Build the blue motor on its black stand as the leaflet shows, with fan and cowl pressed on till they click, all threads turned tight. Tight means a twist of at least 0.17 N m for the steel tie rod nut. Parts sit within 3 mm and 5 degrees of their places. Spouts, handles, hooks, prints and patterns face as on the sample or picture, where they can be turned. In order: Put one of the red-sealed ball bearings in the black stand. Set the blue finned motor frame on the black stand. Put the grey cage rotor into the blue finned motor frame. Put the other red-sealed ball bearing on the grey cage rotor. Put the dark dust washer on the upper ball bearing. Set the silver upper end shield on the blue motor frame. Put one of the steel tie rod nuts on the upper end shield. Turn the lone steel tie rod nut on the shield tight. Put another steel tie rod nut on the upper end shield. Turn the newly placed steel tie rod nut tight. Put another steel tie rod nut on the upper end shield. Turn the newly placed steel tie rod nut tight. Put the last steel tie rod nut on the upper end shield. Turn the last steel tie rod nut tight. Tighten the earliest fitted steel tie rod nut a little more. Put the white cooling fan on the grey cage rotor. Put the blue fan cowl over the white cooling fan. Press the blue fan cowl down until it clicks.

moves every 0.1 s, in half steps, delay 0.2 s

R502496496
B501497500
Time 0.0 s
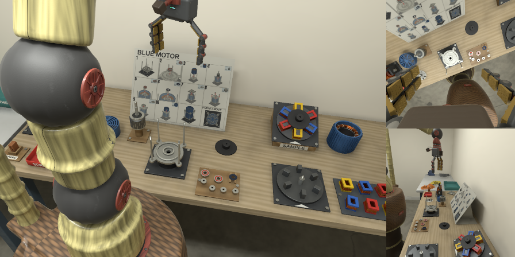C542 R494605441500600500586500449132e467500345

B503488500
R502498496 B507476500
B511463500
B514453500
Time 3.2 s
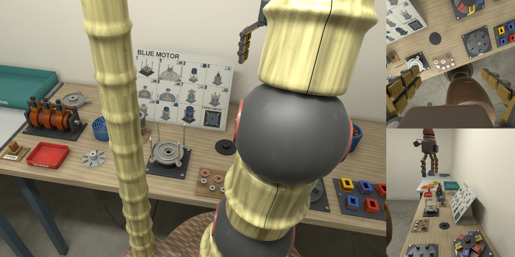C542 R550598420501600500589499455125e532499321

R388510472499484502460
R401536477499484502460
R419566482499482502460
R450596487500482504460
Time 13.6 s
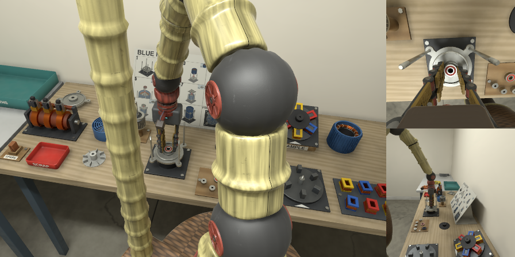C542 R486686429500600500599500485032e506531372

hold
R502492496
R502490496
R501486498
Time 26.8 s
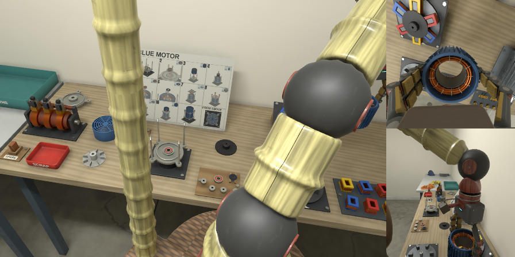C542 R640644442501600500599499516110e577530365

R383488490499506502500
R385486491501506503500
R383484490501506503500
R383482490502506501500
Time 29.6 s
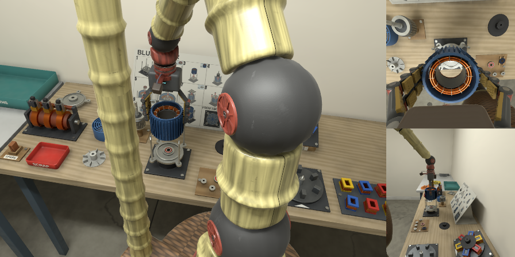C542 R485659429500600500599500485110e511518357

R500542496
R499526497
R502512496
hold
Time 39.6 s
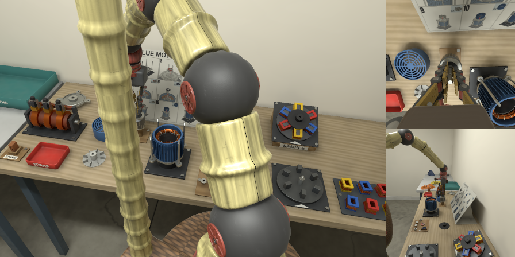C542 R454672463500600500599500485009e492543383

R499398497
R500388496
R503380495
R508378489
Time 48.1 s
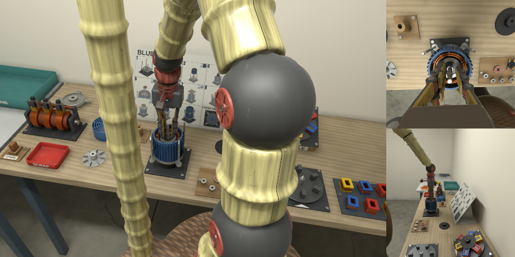C542 R486668429500600500599500485022e510521361

R500476496502500501500
R502452496
R503430495500500500521
R512408490
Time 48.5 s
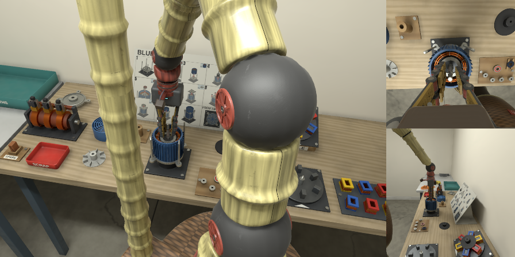C542 R486664429499600501599501485022e511519358

R526400485
R558420472
R587454456
R606486446
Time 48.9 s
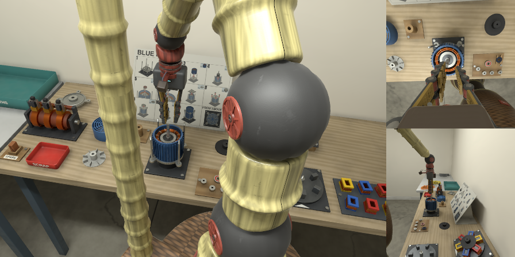C542 R492646426499600501599501485028e517511346

R611498446
R608512447499500497500
R604524449
R593550452
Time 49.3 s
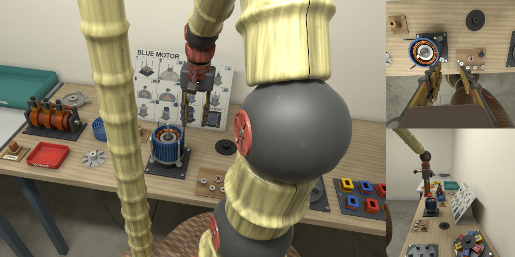C542 R510645417498600501599502485043e523508338

R580574461
R556598471
R538610480
R520612488
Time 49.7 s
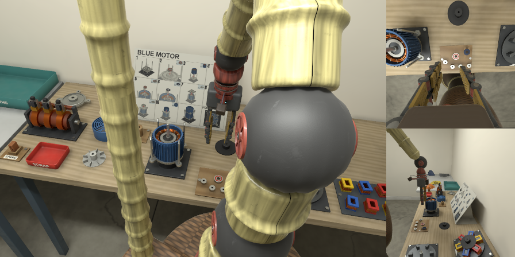C542 R529659408499600500599501485043e530510340

R511604492
R503588495
R502570496
R501546498
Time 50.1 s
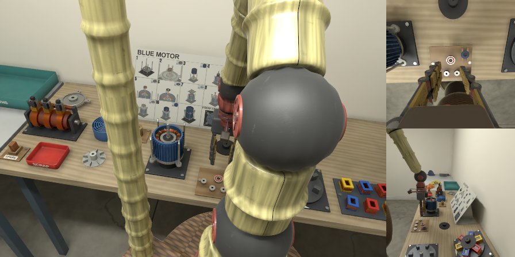C542 R532680407500600500599500485043e531520355

R500528496
R500512496
hold
hold
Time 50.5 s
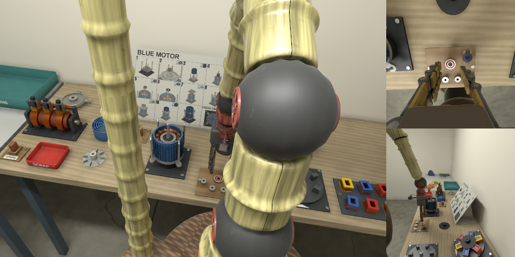C542 R532688407500600500599500485043e531524360

hold
R501506498
R501516498
R501530498
R501538498
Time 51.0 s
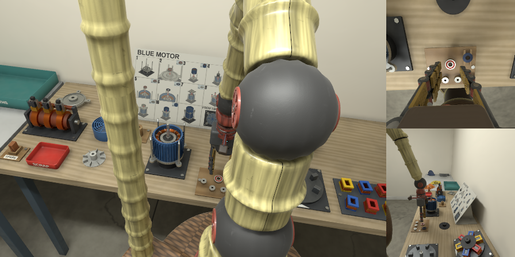C542 R532689407500600500599500485043e531525362

R499538497
R501528498
R501518498
R500512496
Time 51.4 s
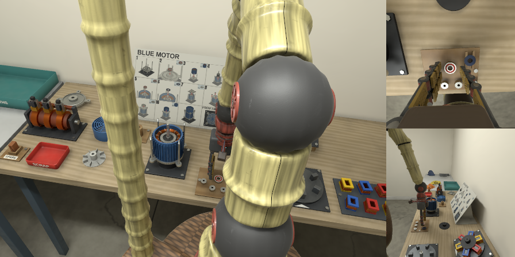C542 R532697407500600500599500485043e531531367

hold
hold
hold
R501496498500500500476
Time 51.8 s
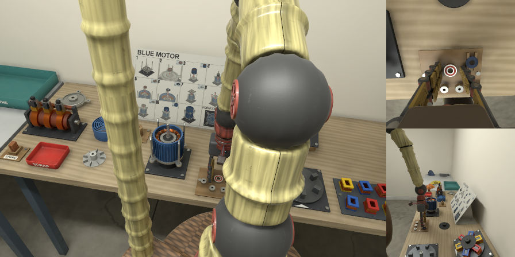C542 R532699407500600500599500485043e531532369

hold
hold
hold
hold
hold
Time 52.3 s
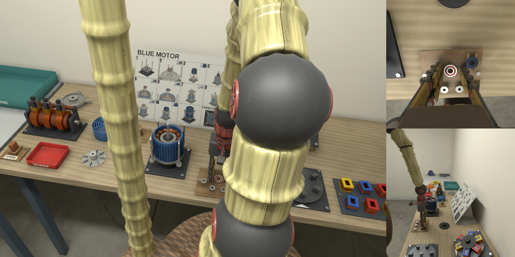C542 R532699407500600500599500485031e531532369

hold
hold
hold
hold
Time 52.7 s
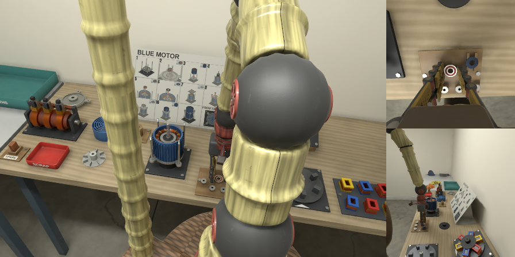C542 R532699407500600500599500485030e531532369

hold
hold
R501488498
R501474498
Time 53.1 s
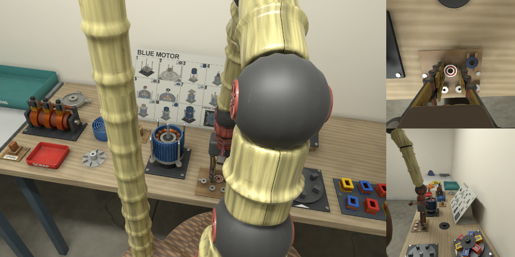C542 R532699407500600500599500485030e531532369

R501452498
R500432496
R500408496
R500392496
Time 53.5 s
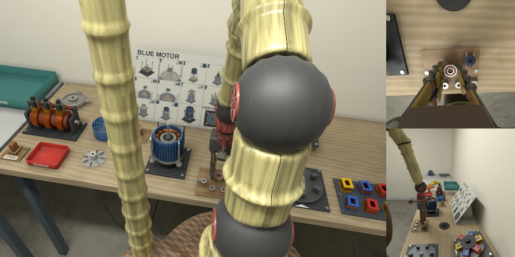C542 R532691407500600501599500485030e531526363

R499382497
R497382501
R486386506
R470392514
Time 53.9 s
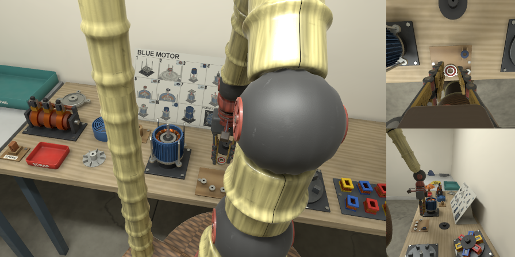C542 R531672407500600501599500485030e531517350

R446406525
R427422536
R409448542
R401470545
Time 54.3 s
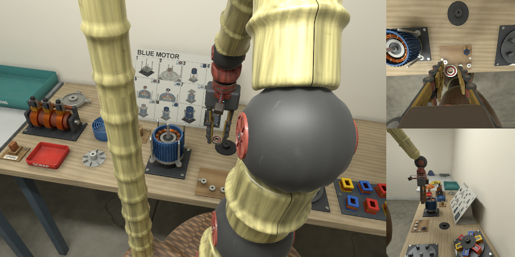C542 R522650412501600500599500485030e527508336

R398488547
R398494547
R404498544
R415500536
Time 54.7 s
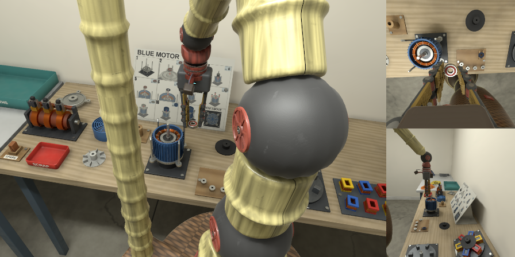C542 R501646422501600500599499485030e520510343

R436510527
R456520519
R476522510
R491516504
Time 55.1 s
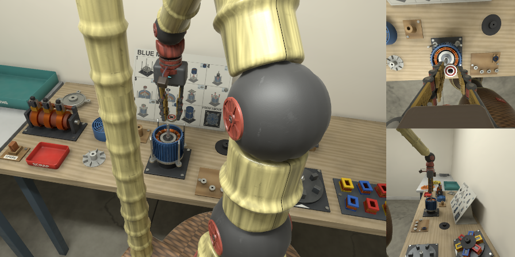C542 R487649428501600500599499485030e514513350

R499508497
R500502496
hold
hold
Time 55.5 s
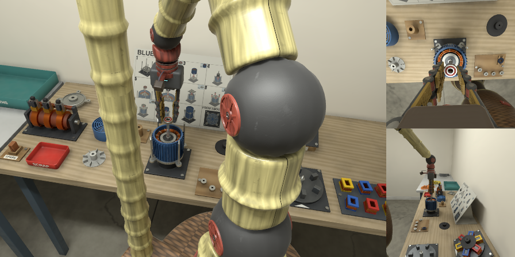C542 R486651429500600500599500485030e513514352

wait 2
R502498496
R502502496
R501506498
R501508498
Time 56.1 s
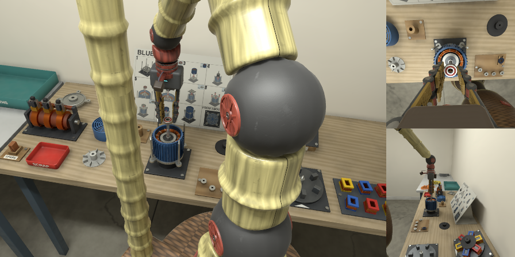C542 R486652429500600500599500485030e513515352

R501508498
R501506498
R500506496
R500508496
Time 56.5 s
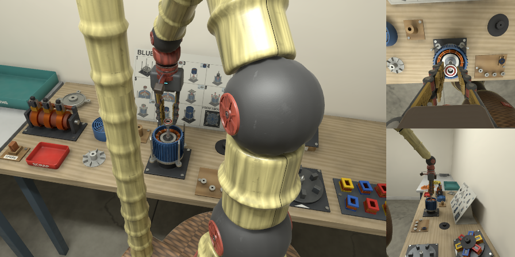C542 R486654429500600500599500485030e513515353

R500510496
R501510498
R501508498
R501508498
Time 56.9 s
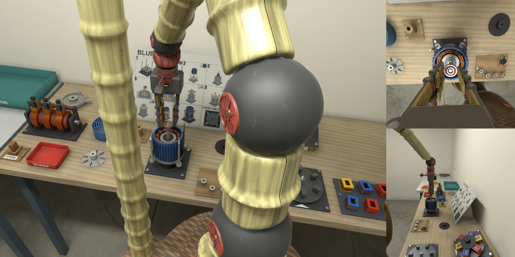C542 R486656429500600500599500485030e512516354

R502508496
R502510496
R500510496
R499508497
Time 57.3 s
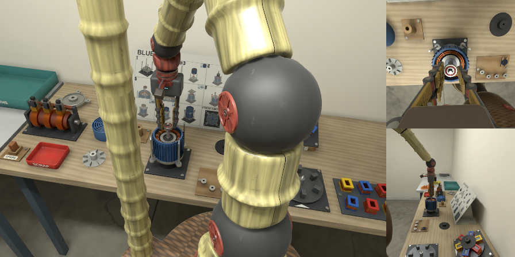C542 R486658429500600500599500485030e512517356

R501508498
R501508498
R502510496
R501508498
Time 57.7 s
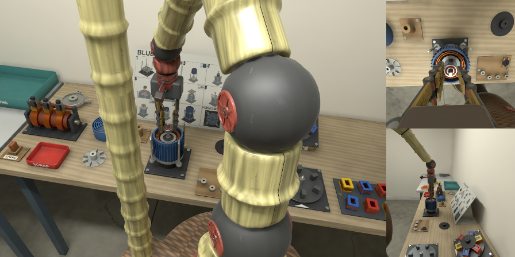C542 R486661429500600500599500485030e512518357

R501508498
R501508498
R502510496
R500510496
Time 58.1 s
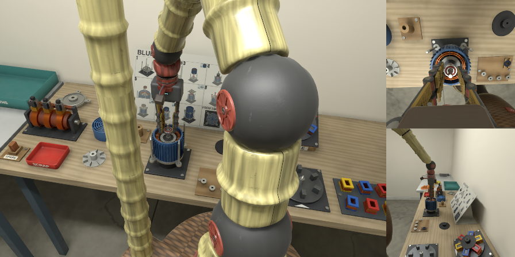C542 R486663429500600500599500485030e511520359

R499508497
R501510498
R501514498
R502520496
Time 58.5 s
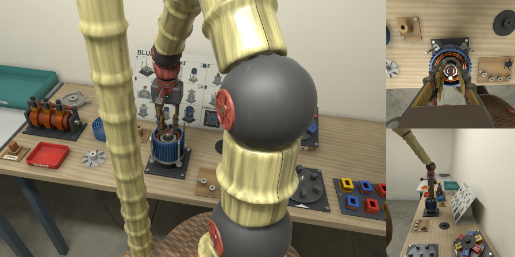C542 R486665429500600500599500485030e511520359

R502524496
R500498500
hold
hold
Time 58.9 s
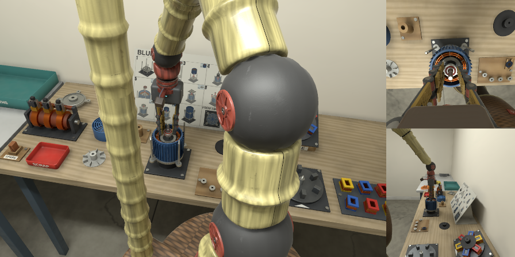C542 R486665429500600500599500485030e511521360

R501494498
hold
hold
R501494498502500501510
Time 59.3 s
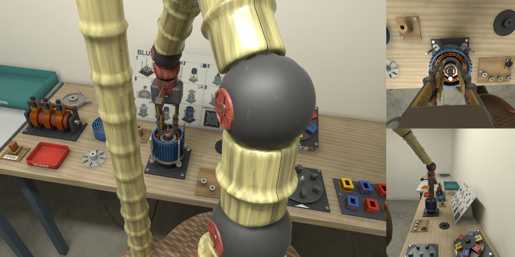C542 R486665429500600499599500485030e511520360

R501494498502500501507
hold
hold
hold
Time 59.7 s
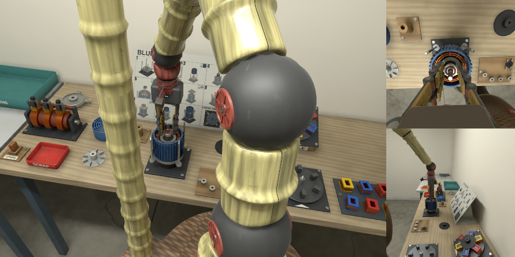C542 R486665429500600500599500485032e511520359

hold
hold
R499494497
R500492496
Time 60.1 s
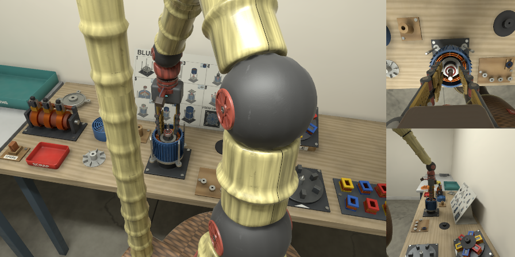C542 R486665429500600500599500485037e511520359

R502490496
R502488496
R502488496
R500490496
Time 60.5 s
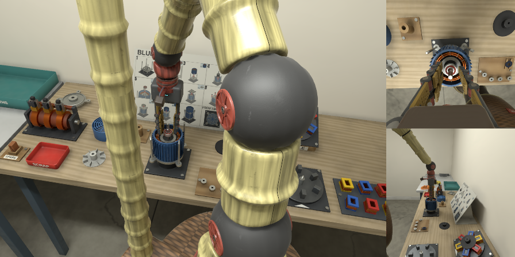C542 R486664429500600500599500485037e511519359

hold
hold
R501496498501500498479
hold
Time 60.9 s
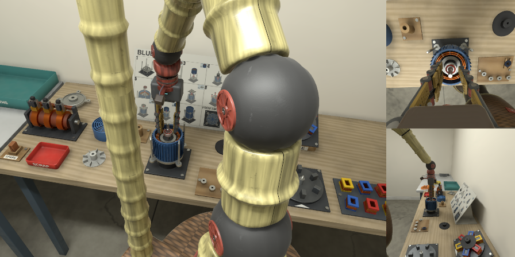C542 R486663429500600500599500485037e511519358

R499496497500500500500
hold
hold
hold
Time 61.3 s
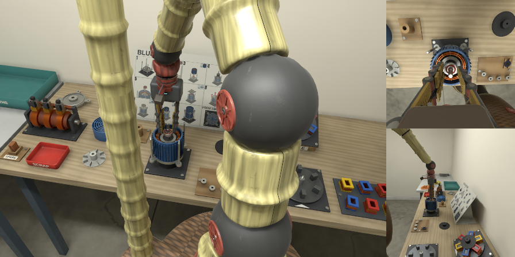C542 R486663429500600500599500485023e511519358

R502498496
R502500496
R502504496
R501506498
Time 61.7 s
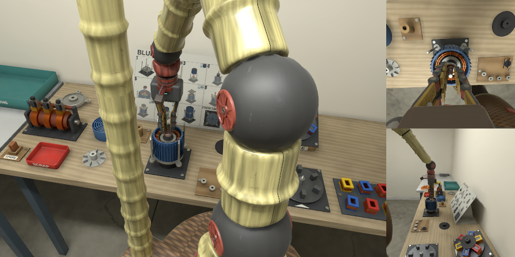C542 R486663429500600500599500485016e511519358

R501508498
R499508497
R500512496
R500516496
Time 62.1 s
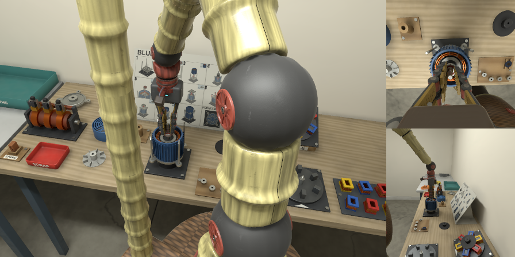C542 R486664429500600500599500485016e511520359

R502520496
R502524496
R501530494
R501532494
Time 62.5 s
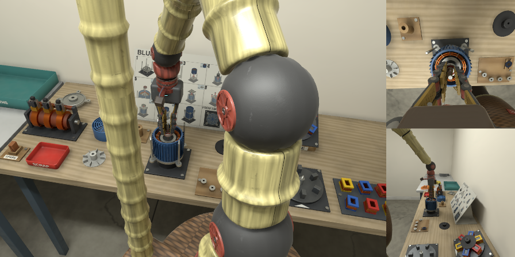C542 R486664429500600500599500485016e511520360

R501532494
R502530492
R502530492
R502530492
